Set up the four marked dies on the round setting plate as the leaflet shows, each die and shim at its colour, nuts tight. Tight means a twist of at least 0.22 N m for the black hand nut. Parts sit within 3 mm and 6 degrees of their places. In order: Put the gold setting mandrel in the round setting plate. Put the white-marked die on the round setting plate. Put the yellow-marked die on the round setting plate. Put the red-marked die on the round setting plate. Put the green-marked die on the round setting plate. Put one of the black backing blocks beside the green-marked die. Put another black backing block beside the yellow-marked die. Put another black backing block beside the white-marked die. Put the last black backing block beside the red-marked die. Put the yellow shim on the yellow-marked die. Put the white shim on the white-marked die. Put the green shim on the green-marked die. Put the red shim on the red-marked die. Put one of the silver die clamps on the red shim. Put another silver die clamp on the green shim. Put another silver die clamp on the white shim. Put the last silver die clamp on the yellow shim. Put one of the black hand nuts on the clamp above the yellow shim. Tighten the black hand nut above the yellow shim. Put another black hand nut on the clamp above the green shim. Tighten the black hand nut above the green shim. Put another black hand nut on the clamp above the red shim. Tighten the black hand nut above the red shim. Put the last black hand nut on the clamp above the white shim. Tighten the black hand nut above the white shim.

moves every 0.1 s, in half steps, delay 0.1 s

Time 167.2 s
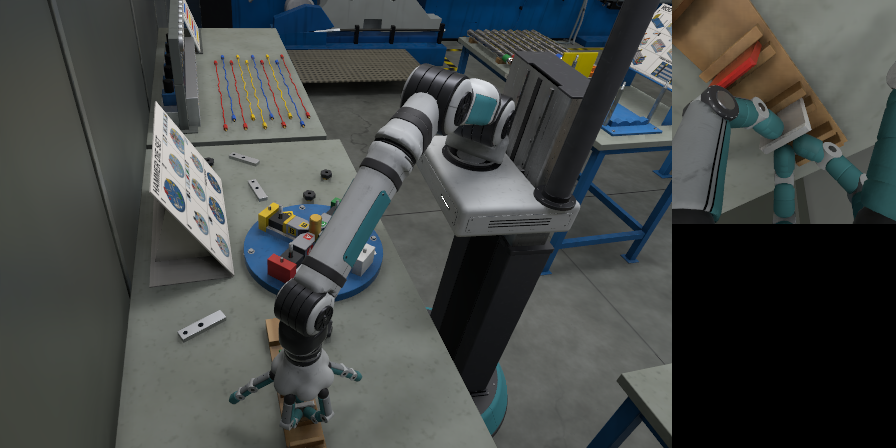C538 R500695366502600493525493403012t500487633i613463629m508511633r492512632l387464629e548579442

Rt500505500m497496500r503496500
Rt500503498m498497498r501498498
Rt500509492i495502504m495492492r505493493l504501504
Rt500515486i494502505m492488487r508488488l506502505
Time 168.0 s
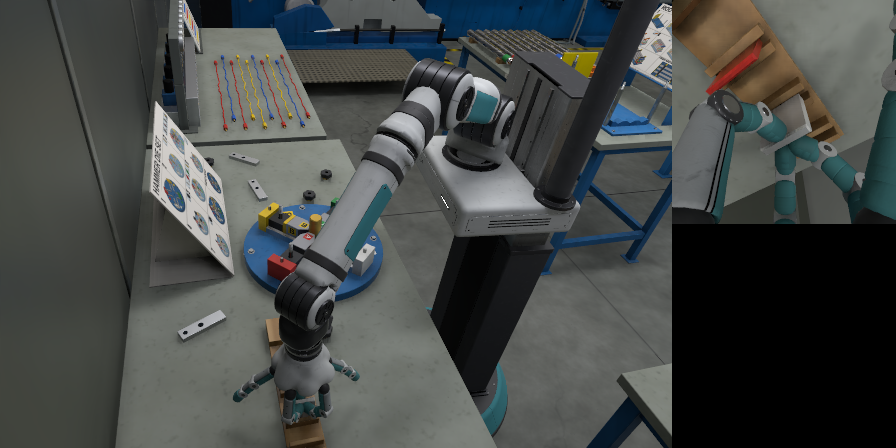C538 R500688366502600493525493403007t500490633i604466636m506510633r494511632l395466636e550574444

R511420556500490500500i494502504l506502504
R516444584500484500500i494502504l507502504
R521468600503480499500i493502504l507502504
R522478605503478499500i493502504l507502504
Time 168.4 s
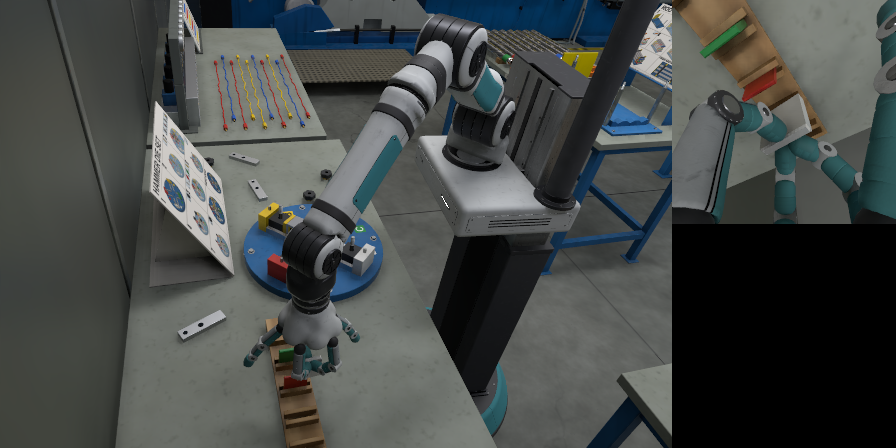C538 R503676383502600493536493407007t500490633i597468641m506510633r494510632l404469641e553558455

R521484607500476500500i493502504l507502503
R522486610500476500500
R522484610502478501500
R523484608503478499500
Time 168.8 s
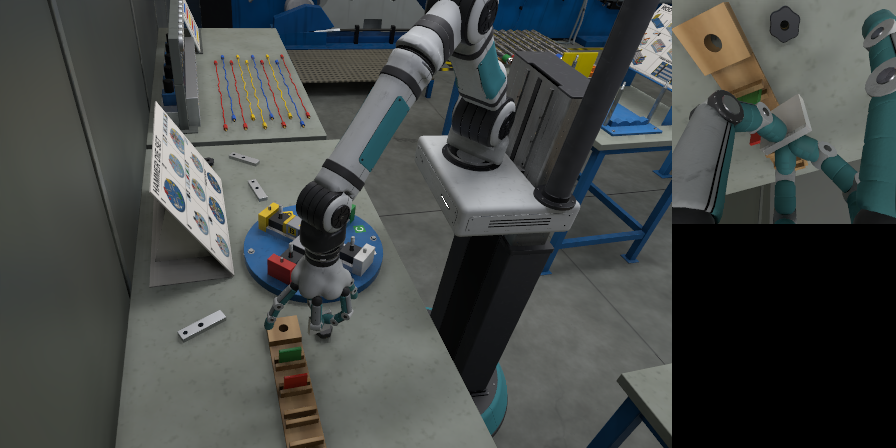C538 R507673406503600494551493415007t500490633i590470645m506510633r494510632l411471645e558545468

R521484607503478499500
R521486607500478500500
R521486607500476500500
R523484608503476499500i499501500m492485486r507485487l500500501
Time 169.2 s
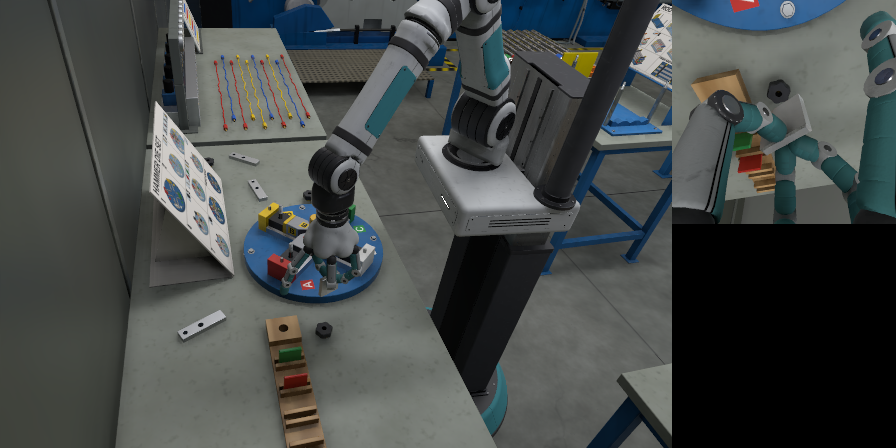C538 R511671429504600494565493425007t500490633i590470645m506510633r494510632l411471645e564537481

R521484607503478499500
R521486609500478500500
R521486609500478500500
R521484607503478499500
